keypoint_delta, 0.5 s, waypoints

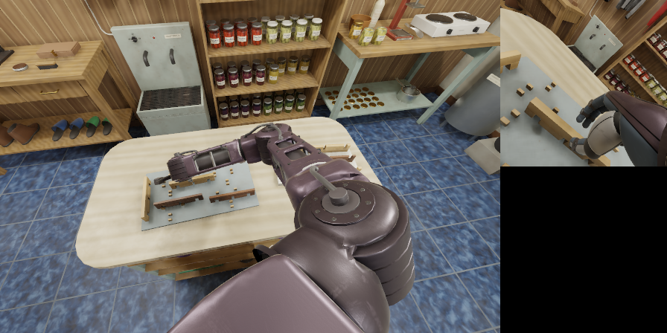R -224 613 390, 0 100 -1, -25 1 97, 23, tips 13 22 104, 20 57 105, 5 57 105, -8 34 55, -18 32 50. Base. Head -44 55. Camera 678, 0 82 58, 100 0 0

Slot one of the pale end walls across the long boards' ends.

R500519499500499501499499501t500500500i500501501m501501500r500500500l500500500 B500500500 E500500
